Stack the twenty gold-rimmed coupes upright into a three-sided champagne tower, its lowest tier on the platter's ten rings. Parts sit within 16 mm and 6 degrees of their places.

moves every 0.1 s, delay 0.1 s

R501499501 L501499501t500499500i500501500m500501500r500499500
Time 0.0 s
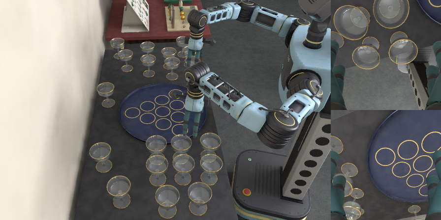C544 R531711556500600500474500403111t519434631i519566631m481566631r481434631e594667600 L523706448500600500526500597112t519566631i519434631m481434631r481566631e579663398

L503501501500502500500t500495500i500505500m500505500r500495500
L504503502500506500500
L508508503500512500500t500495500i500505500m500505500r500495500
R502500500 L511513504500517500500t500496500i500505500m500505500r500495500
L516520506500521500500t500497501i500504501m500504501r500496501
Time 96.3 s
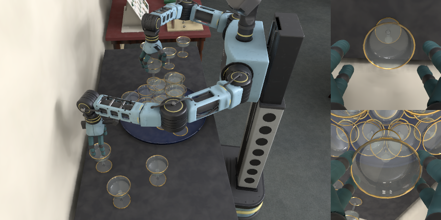C544 R481709545500600501415500447070t519457631i519544632m481543631r481455632e520669609 L429734444501600501508501400090t519553631i519447632m481447631r481553631e504677428

L500500499
hold
hold
hold
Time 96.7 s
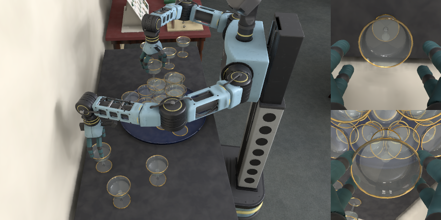C544 R481709544500600501416500446070t519457631i519544632m481543631r481455632e519669608 L428734443500600500508500400090t519553631i519447632m481447631r481553631e504678429

hold
hold
R502499503 L502498503
hold
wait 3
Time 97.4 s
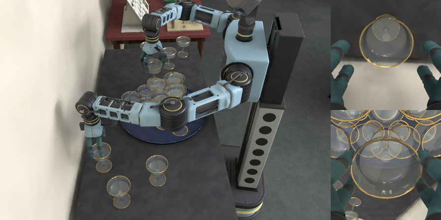C544 R481709544500600501416500446070t519457631i519544632m481543631r481455632e519669609 L428734444500600500508500400090t519553631i519447632m481447631r481553631e504678429

R503502498 L503503500
R505504495499500500500 L503507500
R508509491 L503514500
R509512489 L503518500
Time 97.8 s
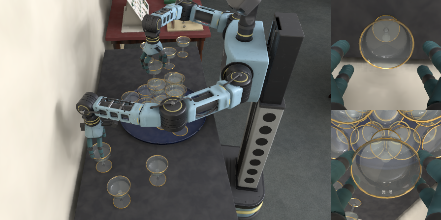C544 R482709543500600500416500446070t519457631i519544632m481543631r481455632e519670608 L428736444500600500508500400090t519553631i519447632m481447631r481553631e504678428

R508515490 L503519500
R507515493 L502518500
R505514496 L502516500
R503512499 L501513501
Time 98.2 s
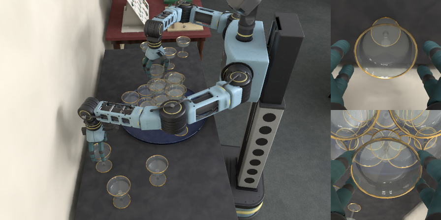C544 R484713540500600500416500446070t519457631i519544632m481543631r481455632e519672608 L428741443500600500508500400090t519553631i519447632m481447631r481553631e504680428

R502509500 L502509501
R501507501 L502507501
hold
hold
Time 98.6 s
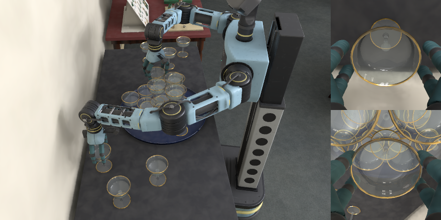C544 R484717540500600500416500446070t519457631i519544632m481543631r481455632e519673608 L428745443500600500508500400090t519553631i519447632m481447631r481553631e504682429

hold
L501499501
hold
hold
R501499501
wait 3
Rt499506500i500488500m500489500r500513500 Lt500497500i500502500m500502500r500496500
Rt500503500i500495500m500495500r500505500 Lt500489500i500510500m500511500r500489500
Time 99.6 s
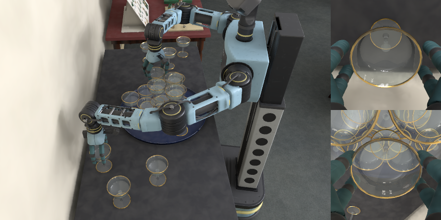C544 R484717540500600500416500446070t519457631i519544632m481543631r481455632e519674608 L428745443500600500508500400090t519553631i519447632m481447631r481553631e504682429

Rt500499500i500501500m500501500r500499500 Lt500489499i500510499r500489500
Rt500497500i500503500m500503500r500497500 Lt500496499i500509499m500510499r500495500
Rt500495500i500504500m500504500r500495500 Lt500501500i500503499m500504499r500496500
Rt500490500i500509500m500509500r500491500 Lt500496500i500504500m500503500r500494500
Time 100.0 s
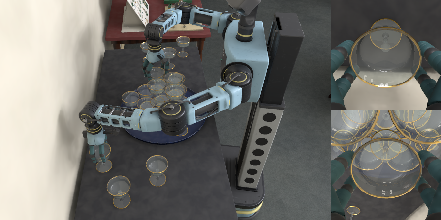C544 R484717540500600500416500446074t519456631i519546632m481545631r481454632e519673608 L428745443500600500508500400073t519544631i519455631m481455631r481545631e504682429

Rt500492500r500493500 Lt500490500i500509500m500508500r500486500
Ri500504500r500496500 Lt500486500i500517500m500517500r500480499
Li500519500m500519500
R502496501 L502493501t500490500r500484499
R502489501 L502487501t500491500i500515500m500515500r500485499
